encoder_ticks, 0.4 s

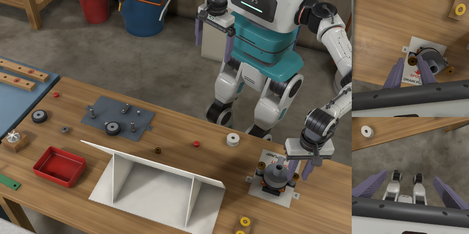R joints 113 12 -86 96 -67 96 -94, 373 7 1093, 0 0 -100, 0 -100 0, 128. L joints 77 57 -60 61 74 -103 -134, 526 508 958, 0 0 -100, 72 -69 0, 37. Torso joints 366. Base. Camera 1294 717 2002, -48 -47 -74, -70 71 1
3332,2190,1072,3142,1288,3143,977,128,2919,2692,1367,2737,2891,881,527,37,366,0,0,2048

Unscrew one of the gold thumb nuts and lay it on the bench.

3333,2189,1073,3143,1289,3143,979,128,2936,2677,1365,2664,2873,886,474,36,366,0,0,2048
